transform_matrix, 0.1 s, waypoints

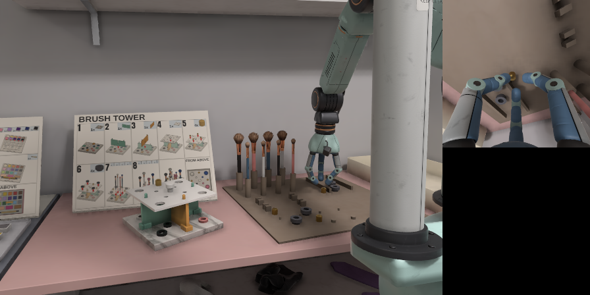R 565 -53 53, 5 0 -100, 80 60 4, 25, tips 0 -20 147, 18 10 147, -18 10 146. Base. Camera -365 461 369, 96 -20 -20, -21 -98 -2
matrix: -0.600 0.798 0.047 0.565 0.799 0.601 -0.003 -0.053 -0.030 0.036 -0.999 0.053; gripper: 0.025; thumb: 0.000 -0.020 0.147; index: 0.018 0.010 0.147; middle: -0.018 0.010 0.146
base: 0.000 0.000 0.000

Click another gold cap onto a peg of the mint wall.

matrix: -0.600 0.798 0.048 0.566 0.799 0.601 -0.003 -0.055 -0.031 0.037 -0.999 0.044; gripper: 0.024; thumb: 0.000 -0.020 0.146; index: 0.017 0.009 0.146; middle: -0.016 0.009 0.146
